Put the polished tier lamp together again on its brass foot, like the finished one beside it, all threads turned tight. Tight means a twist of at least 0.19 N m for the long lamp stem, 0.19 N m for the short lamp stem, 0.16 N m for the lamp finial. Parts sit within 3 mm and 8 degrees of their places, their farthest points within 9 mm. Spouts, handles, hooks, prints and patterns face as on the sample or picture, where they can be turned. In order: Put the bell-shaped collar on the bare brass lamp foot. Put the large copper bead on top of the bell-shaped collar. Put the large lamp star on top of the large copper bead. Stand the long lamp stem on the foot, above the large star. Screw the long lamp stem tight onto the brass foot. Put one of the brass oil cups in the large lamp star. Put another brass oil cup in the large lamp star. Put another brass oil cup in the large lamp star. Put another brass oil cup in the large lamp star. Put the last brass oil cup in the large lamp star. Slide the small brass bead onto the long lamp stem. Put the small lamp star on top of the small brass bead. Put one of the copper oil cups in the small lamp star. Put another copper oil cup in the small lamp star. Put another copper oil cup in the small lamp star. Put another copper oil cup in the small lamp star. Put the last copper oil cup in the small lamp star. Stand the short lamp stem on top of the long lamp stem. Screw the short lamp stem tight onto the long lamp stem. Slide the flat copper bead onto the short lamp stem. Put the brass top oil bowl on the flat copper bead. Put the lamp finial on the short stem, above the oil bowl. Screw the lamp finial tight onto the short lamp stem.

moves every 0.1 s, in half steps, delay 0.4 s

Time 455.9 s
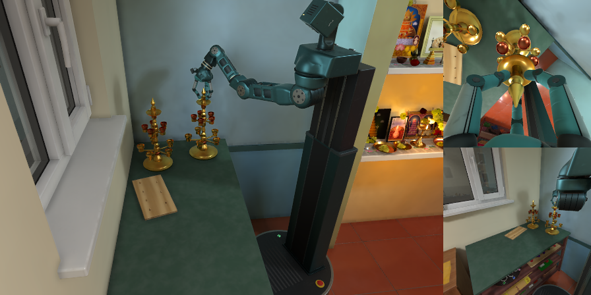C532 R479669653500600500593500537027t500478653i519511653m481511652e534642614

R500500500500568500500t500504498i493496497m505497498
R500500500500590500500t500505498i494496497m505497498
R502500499500600500500i493496497
R502500499502606499500t500503499i497498498m503498498
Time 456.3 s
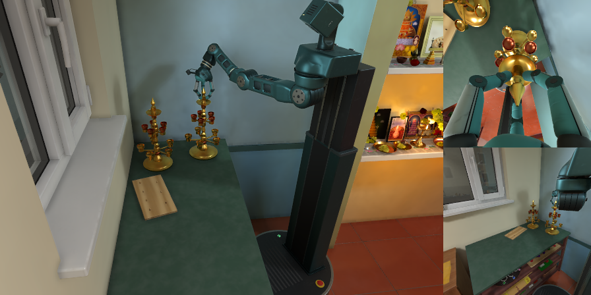C532 R479669653500600500580500560022t500480652i517510652m484509652e533631616

R500500500502608499500t500500499i501500500m500500499
R500498500500584500500t500499500m499501500
Rt500498500i501501500m499501500
R502500499500484500500t500498500i502501500m498501500
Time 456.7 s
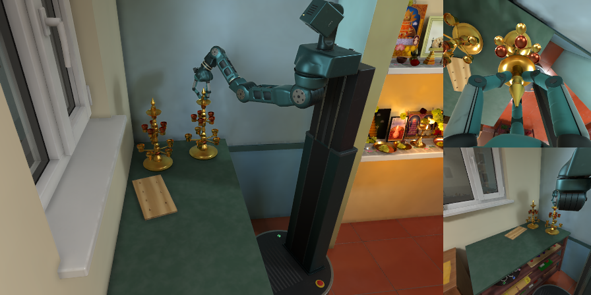C532 R479669653500600500600500499021t500480652i516509652m484509652e534646613

R502500499500434500500t500497500i502501500m497501500
R502500499500402500500i502501500
R501500502500392500500i503502500m498501500
R498500501501396502500t500504501i496498501m503498501
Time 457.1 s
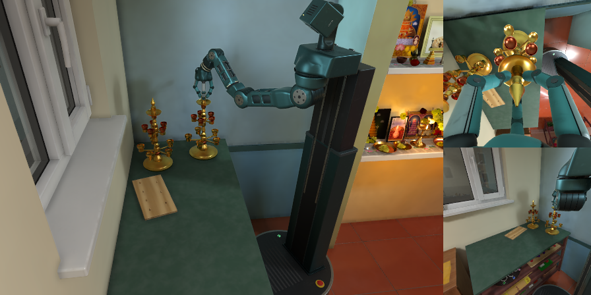C532 R479669653500600500589500455025t500478652i518510652m483510652e532651608

R498498501499402503500m503498501
R499498498498416501500t500504500i496498500
R502498499500452500500i498499499
R502500499501494502500t500504498i494497497m505497498
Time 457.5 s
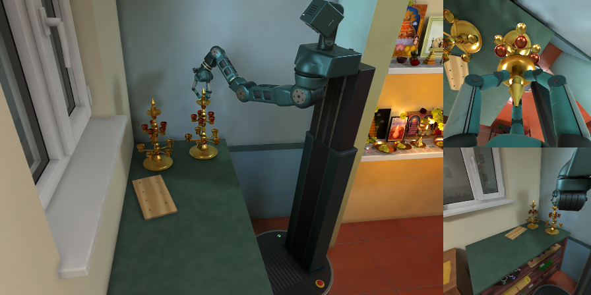C532 R479669653501600500598499521030t500476652i520512652m480511652e534645613

R500500500500540500500t500507497i491495495m507496496
R500500500500572500500t500504498i494497497m504498497
R500500500500590500500t500505498i494497497m504497497
R500498500500602500500i494496497m505497497
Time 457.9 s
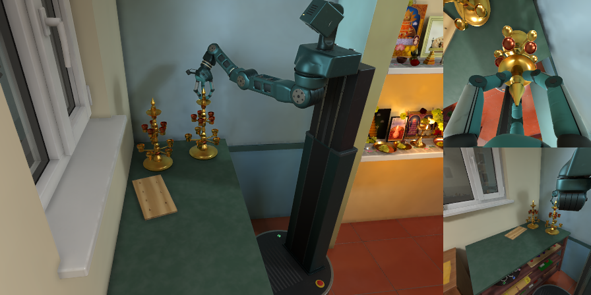C532 R479669653500600500577500563023t500480653i517510653m483510653e533631616

R499498498500606500500t500503499i497498499m503498499
R499500498502608499500t500500501i501500500m500500501
R500498500502580499500t500499500m499500500
R500500500t500498500i502501500m499501500
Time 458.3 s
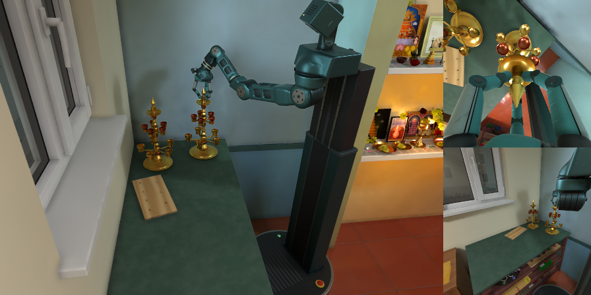C532 R479669653500600500599500516021t500480652i516509652m484509652e534643614

Rt500497499m498501499
R500500500500498500500t500497500i503502500m497502500
R500500500
Ri503502500
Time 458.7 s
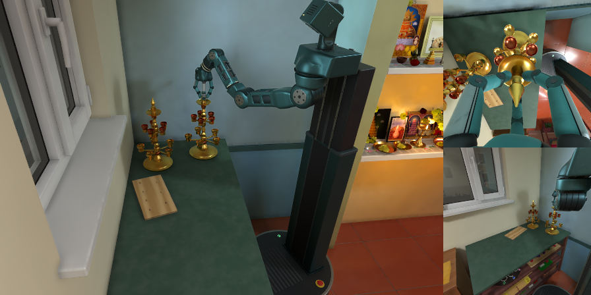C532 R479669653500600500589500454024t500479653i517510653m483510652e532652608

Rt500499500m498501500
R502500499500472500500
R502500499499430498500t500499500
R501500502499400498500
